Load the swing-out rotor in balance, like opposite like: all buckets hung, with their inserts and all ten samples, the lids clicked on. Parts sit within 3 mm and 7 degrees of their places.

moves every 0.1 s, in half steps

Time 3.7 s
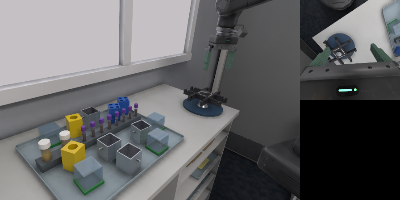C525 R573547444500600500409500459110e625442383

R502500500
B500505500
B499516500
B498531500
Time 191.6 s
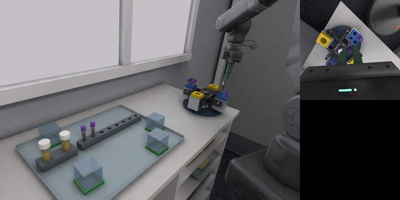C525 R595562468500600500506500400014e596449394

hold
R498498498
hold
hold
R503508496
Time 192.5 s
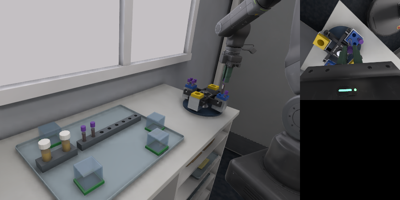C525 R595568468500600500506500400014e596450396

R498536500
R498538500
R498536500
R500530500500500500500
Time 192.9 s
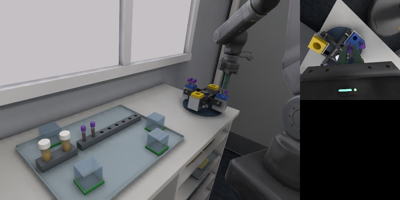C525 R595576468500600500506500400014e594453401

R500522498
R500512498
R500506498
hold
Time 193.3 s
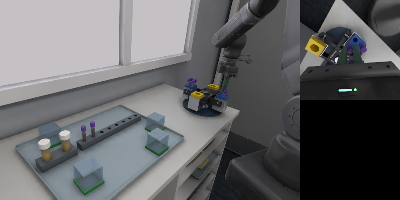C525 R595579468500600500506500400014e594454403

R500500498
hold
hold
hold
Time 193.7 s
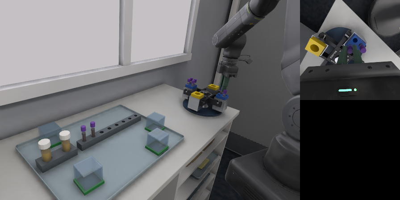C525 R595579468500600500506500400014e594454403

hold
hold
R500500498500500500510
R500500498500500500508
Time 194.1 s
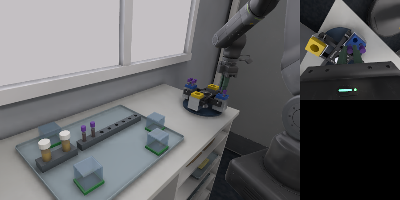C525 R595579468500600500506500400014e594454403

hold
hold
hold
hold
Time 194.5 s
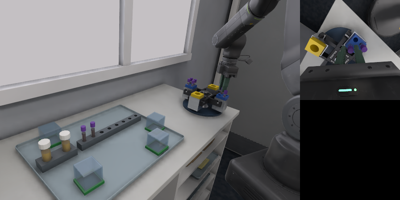C525 R595579468500600500506500400022e594454403

hold
hold
hold
hold
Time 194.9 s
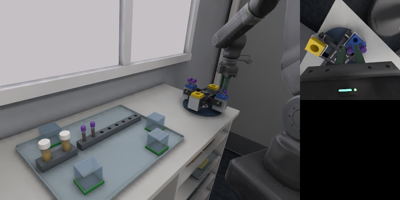C525 R595579468500600500506500400022e594454403

hold
hold
hold
hold
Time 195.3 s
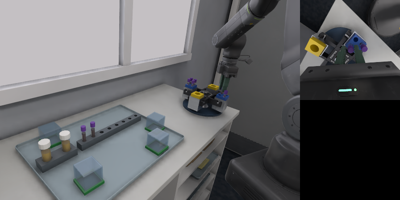C525 R595579468500600500506500400022e594454403

hold
hold
R500496498
R500482498
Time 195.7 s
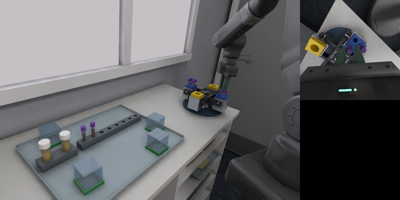C525 R595578468500600500506500400022e594454403

R499468496
R491460493
R478458487500500500503
R453466472
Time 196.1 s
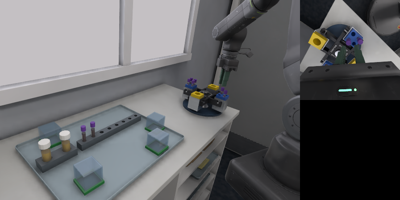C525 R591570466500600500506500400024e594451398

R429478456
R414488448
R406492445
R405496443
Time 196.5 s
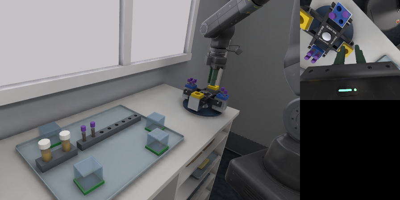C525 R572568456501600500506500400025e589448389

R405498443
R405500443
R405502443
R405504443
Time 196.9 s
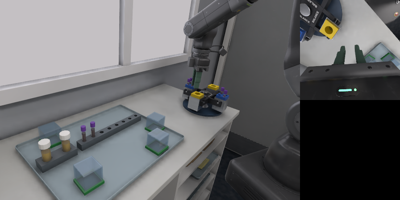C525 R551568443501600500506500400025e582447382

R404504445
R404504445
R404504445
R407506443
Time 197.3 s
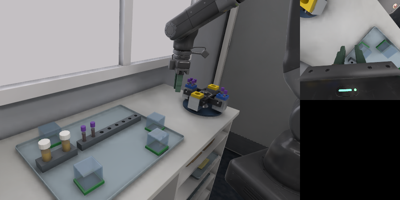C525 R530569432501600500506500400025e573448378

R407508443500500502500
R406508445
R404508445
R404508445
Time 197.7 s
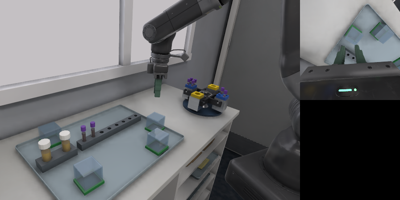C525 R509571420501600500506500400025e563451374

R406510445
R408510446
R408510446
R406510445
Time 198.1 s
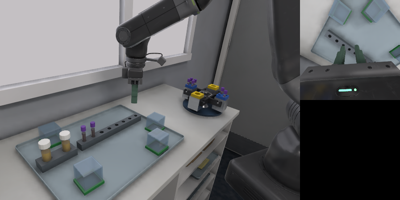C525 R488574408501600500506500400025e551457370

R406512445
R408512446
R410514446
R416514451
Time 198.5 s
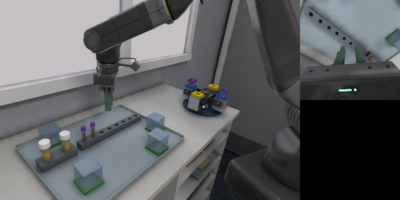C525 R468577396501600500506500400025e539465366

R425516456
R444512466
R465508477
R485504490
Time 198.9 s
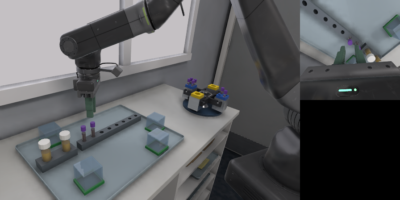C525 R456580390501600500506500400025e531472362

hold
hold
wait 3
R504496501
hold
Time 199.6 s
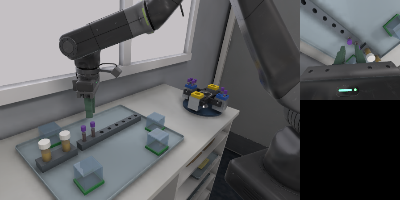C525 R456580390500600500506500400025e530472362

R504498501
hold
hold
R502512500
R502524500
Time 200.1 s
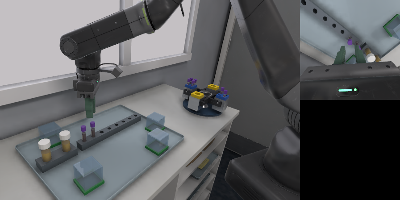C525 R457581390500600500506500400025e530472362

R502532500
R502532498
R502528498
R504522499
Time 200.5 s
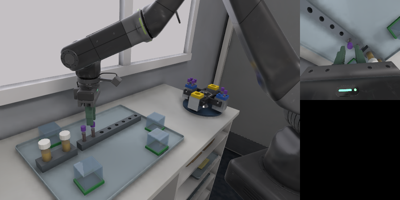C525 R456588390500600500506500400025e527475363

R504516501
R502512500
hold
hold
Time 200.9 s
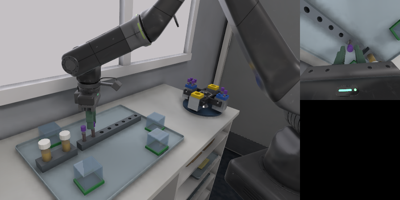C525 R457591390500600500506500400025e526477363

R502496498500500500495
hold
hold
hold
